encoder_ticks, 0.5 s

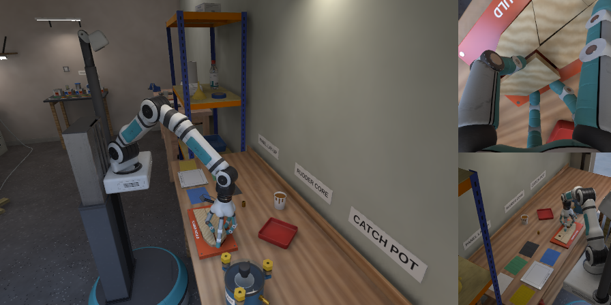R joints 43 42 88 -6 56 -41, 469 -411 53, -13 0 -99, 99 2 -13, 48, tips 0 -33 147, 100 -33 140, 19 26 147, -18 25 147, -98 -32 141. Torso joints 669. Base. Camera 325 -1250 780, 20 89 -40, 98 -22 -1
2539,2527,3045,1981,2682,1587,48,0,-33,147,100,-33,140,19,26,147,-18,25,147,-98,-32,141,669,0,0,2048

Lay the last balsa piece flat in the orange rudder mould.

2539,2536,3055,1977,2666,1589,33,0,-25,145,104,-34,137,18,21,145,-16,20,145,-98,-32,140,669,0,0,2048
